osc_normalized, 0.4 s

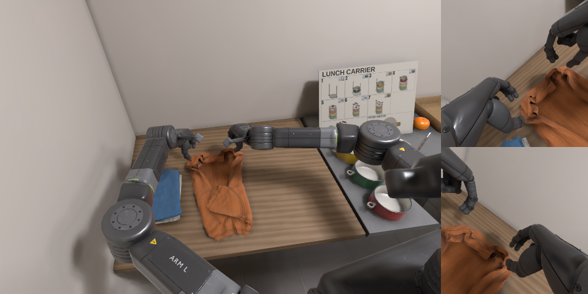R 678 72 95, 27 12 -96, 96 -3 27, 26, tips 15 27 124, 23 68 125, 6 67 125, -10 40 66, -21 39 60. L 695 242 102, 6 -13 -99, -91 40 -11, 40, tips 15 -19 124, 23 -75 125, 7 -74 126, -10 -40 66, -21 -39 60. Base. Camera 15 307 764, 69 -19 -69, -30 -95 -4

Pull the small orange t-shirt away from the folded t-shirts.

[-0.012, 0.022, -0.075, -0.083, -0.218, -0.169, 0.55, -0.005, -0.022, 0.008, 0.000, -0.003, 0.006, 0.000, 0.003, 0.007, 0.000, 0.000, 0.000, 0.000, 0.000, 0.000, 0.000, 0.000, 0.000, 0.000, 0.000, 0.000, 0.15, 0.000, 0.000, 0.000, 0.000, 0.000, 0.000, 0.000, 0.000, 0.000, 0.000, 0.000, 0.000, 0.000, 0.000, 0.000, 0.000, 0.000, 0.000]
